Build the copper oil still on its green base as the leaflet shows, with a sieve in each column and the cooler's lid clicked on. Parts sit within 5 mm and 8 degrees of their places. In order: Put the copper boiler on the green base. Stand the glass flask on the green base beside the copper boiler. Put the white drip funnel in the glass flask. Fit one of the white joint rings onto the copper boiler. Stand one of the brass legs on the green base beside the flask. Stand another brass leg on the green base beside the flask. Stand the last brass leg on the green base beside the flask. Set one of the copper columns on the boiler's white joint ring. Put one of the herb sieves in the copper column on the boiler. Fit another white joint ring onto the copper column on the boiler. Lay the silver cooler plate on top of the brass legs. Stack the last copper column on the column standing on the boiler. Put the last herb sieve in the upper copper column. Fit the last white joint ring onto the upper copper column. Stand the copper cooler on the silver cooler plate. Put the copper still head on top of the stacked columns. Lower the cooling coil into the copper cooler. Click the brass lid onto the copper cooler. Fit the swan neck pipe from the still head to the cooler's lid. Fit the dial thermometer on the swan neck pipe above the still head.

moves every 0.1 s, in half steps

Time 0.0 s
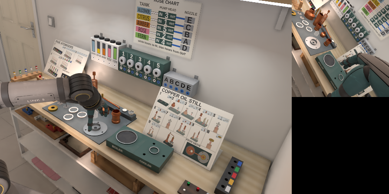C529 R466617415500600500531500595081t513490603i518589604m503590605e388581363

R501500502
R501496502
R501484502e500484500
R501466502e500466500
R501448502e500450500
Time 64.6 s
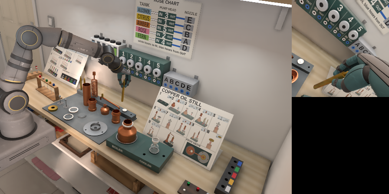C529 R484630510500600500578500563004t513532604i521549605m506546605e393561466

R629540369499516499500
R633550374500516500500
R634560381500516500500
R634574391500516500500
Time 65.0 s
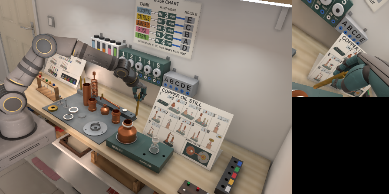C529 R505638491499600500583501556004t513532604i521549605m506546605e408569466

R630588404501516499500
R623606422500514497500
R608618441500512497500
R576616463
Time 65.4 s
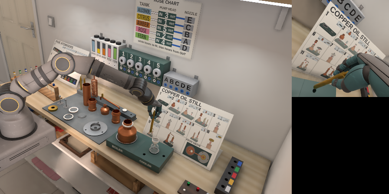C529 R524654478499600499587501550004t513532604i521549605m506546605e425585463

R544600480
R519566493501502499500
R508534499501502499500
hold
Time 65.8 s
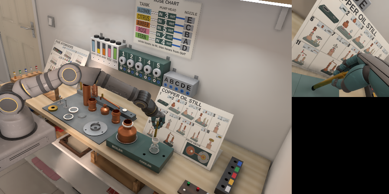C529 R527665476500600500587501549004t513532604i521549605m506546605e431595461

Rt502510497i498493498m499497499
R499500501
hold
hold
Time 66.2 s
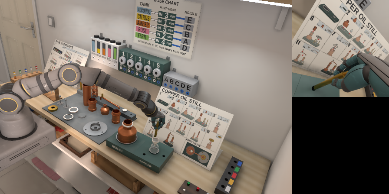C529 R527665476500600500588500548004t513532604i520550605m505546605e431595461

hold
R499502499500500497500
R496506496501500496500
R496510496
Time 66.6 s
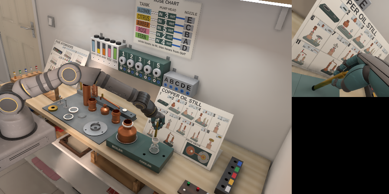C529 R527666476501600500588499548004t513532604i520550605m505546605e431594461

R497512497
R500512500
hold
R500506500
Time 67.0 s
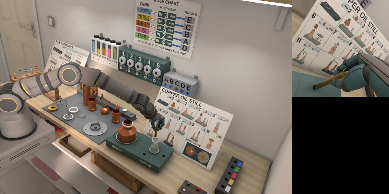C529 R527668476502600500587498548004t513532604i520550605m505546605e431594461

R500504500
R499506499
R500506500
R500508500
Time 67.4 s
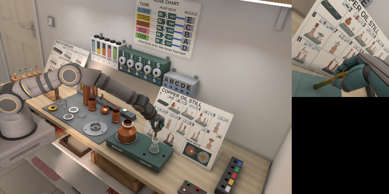C529 R527669476502600500588498548004t513532604i520550605m505546605e431595461

R500510500
R500512500
R500512500
R500512500
